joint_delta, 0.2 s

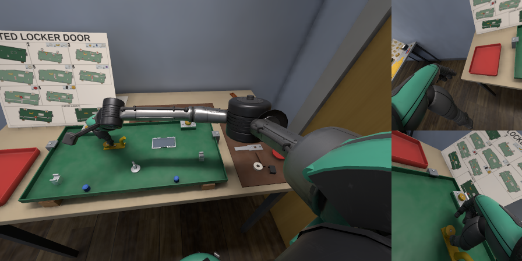R joints 74 22 -81 84 37 -55 49, 600 36 59, 13 5 -99, 91 39 14, 25, tips 7 18 124, 15 73 126, 6 43 74, -10 40 66, -21 39 59. L joints 70 106 -49 131 78 -73 51, 399 398 260, 1 -1 -100, -94 -34 -1, 96, tips 15 12 123, 21 -106 124, 4 -106 125, -13 -107 122, -28 -104 102. Torso joints 265. Base. Head -30 40. Camera 118 -43 497, 60 -38 -70, -49 -87 5

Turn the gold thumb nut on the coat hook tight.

R500474499474498501500502t509499501i500499500m500500500r500500500l500500500 L499499499498500501499500 B500500500 E500500
